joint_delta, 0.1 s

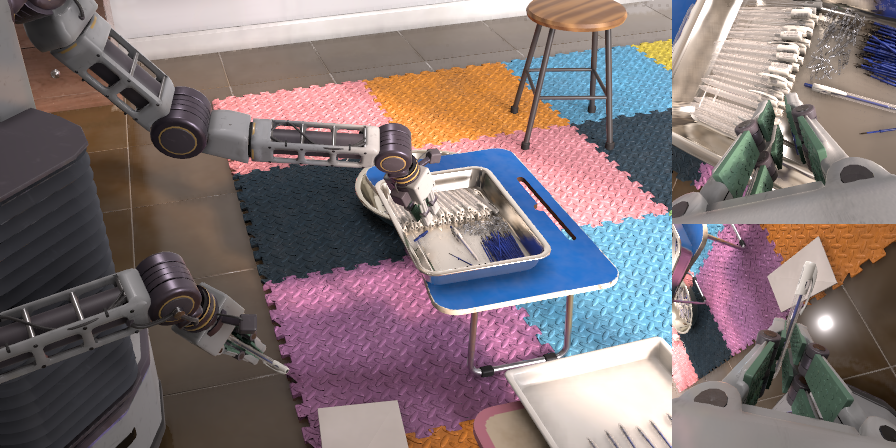R joints 38 14 -64 86 53 -63 -117, 503 145 416, 6 53 -84, -11 -84 -53, 8. L joints 19 26 21 56 -9 -65 57, 524 748 332, 8 49 -87, 99 -15 1, 15. Torso joints 15. Camera 1121 -551 1252, -45 70 -56, 86 52 -3

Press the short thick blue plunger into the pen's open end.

R500500500500500500500492 L500500500499500501500500
